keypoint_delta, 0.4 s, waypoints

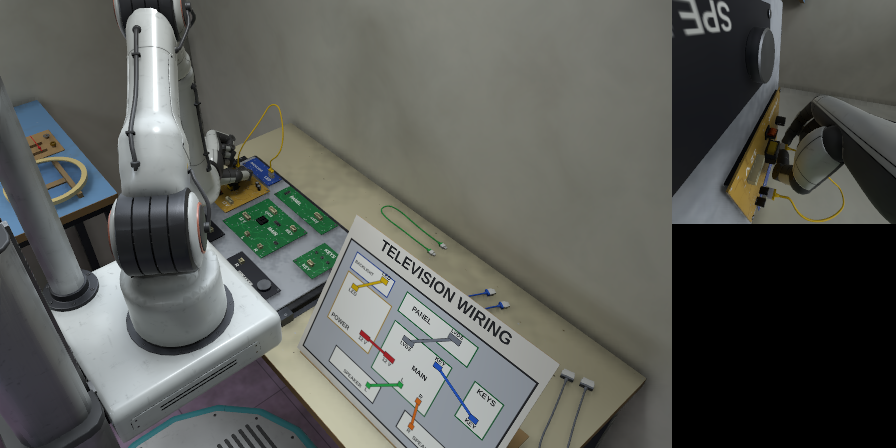R -237 913 1230, 61 49 62, -68 -9 73, 0, tips 25 51 154, 26 82 157, 9 64 89, -14 61 79, -31 59 72. Base. Camera 967, 0 67 74, 100 0 0

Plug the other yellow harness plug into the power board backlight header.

R503504499494502503500502497t503516492i503483490m500500501r500500499l500500501 B500500500
